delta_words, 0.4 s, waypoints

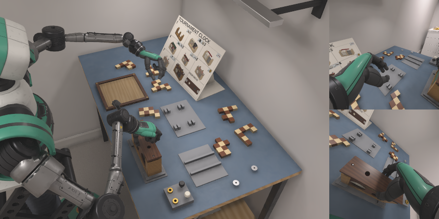R -74 969 806, 0 100 1, 92 0 39, 55, tips 15 9 124, 23 79 125, 6 79 125, -10 43 55, -22 42 50. L -38 889 1126, 19 78 -60, -97 25 3, 14, tips 15 -32 124, 24 -61 126, 7 -61 125, -10 -40 66, -22 -39 59. Base. Camera 1096, 0 70 71, 100 0 0

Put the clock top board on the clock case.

R down 9 near 1 close 15t501518498i499491499m500491498r500500500l500500500 L open 1t500501500i500500500m500500500r500500499l500500500 B500500500
